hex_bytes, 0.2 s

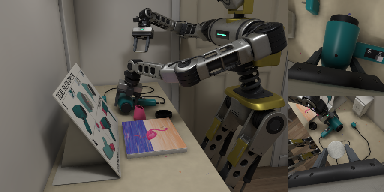R -25 189 1347, -17 85 -49, -94 0 33, 55. L -107 421 1118, -30 94 17, 95 28 11, 77. Base. Camera 1248, -1 32 95, 100 4 0

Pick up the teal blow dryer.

80080080080080080084A8337BC7017FB8127FE652800800800
